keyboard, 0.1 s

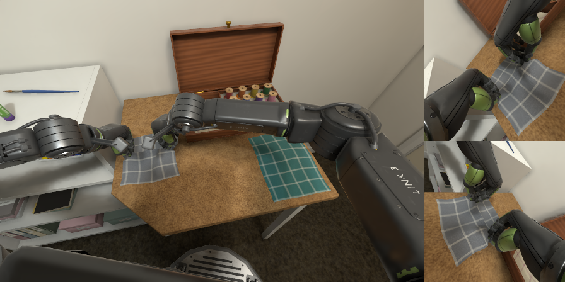R -137 462 349, 0 100 1, -76 -1 65, 0, tips 19 44 122, 24 54 125, 7 46 126, -13 47 122, -28 49 109. L -256 464 321, -1 100 0, -14 0 -99, 0, tips 20 -44 121, 20 -56 126, 6 -44 124, -13 -47 122, -27 -49 109. Base. Head 9 52. Camera 514, 0 79 62, 100 0 0

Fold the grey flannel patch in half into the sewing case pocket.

R> r3 L> d1 r3
